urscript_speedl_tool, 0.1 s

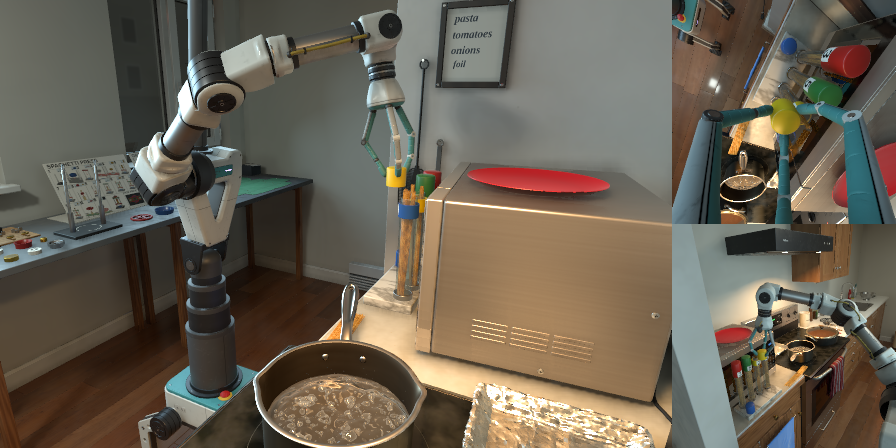R 140 164 977, 18 98 -9, 88 -20 -44, 40, tips 0 -25 199, 23 14 199, -24 14 199. Base. Camera 1384, 0 29 96, 100 -2 0

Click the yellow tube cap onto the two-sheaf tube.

speedl(in_tool([0.001, 0.116, 0.023, 0.00, 0.00, 0.00]), a=5)
rq_move(217)
set_thumb([0.000, 0.000, 0.000])
set_index([0.000, 0.000, 0.000])
set_middle([0.000, 0.000, 0.000])
set_base([0.000, 0.000, 0.00])
